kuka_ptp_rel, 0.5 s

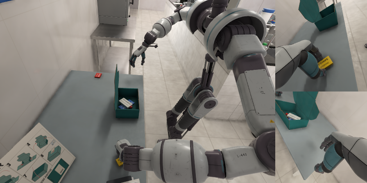R joints 9 84 -33 133 43 -38 32, 422 -313 923, 0 0 -100, 87 50 0, 69, tips 21 13 154, 30 102 155, 5 102 155. L joints 3 70 -18 95 103 -49 -68, 472 494 800, 0 0 -100, -50 86 0, 35, tips 21 -29 153, 30 -85 154, 6 -84 154. Torso joints 559. Base. Camera 457 884 1575, -4 -78 -63, -100 -2 8

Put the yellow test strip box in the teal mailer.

R: PTP_REL {A1 -0.11, A2 0.15, A3 -0.02, A4 -0.01, A5 -0.07, A6 0.22, A7 0.11}
R: GRIP(69.4)
L: PTP_REL {A1 -0.97, A2 2.03, A3 1.20, A4 2.02, A5 0.86, A6 0.17, A7 1.47}
L: GRIP(20.1)
L: SET_index({index_x 0.1, index_y 1.0, index_z -0.1})
L: SET_middle({middle_x 0.1, middle_y 1.1, middle_z 0.7})
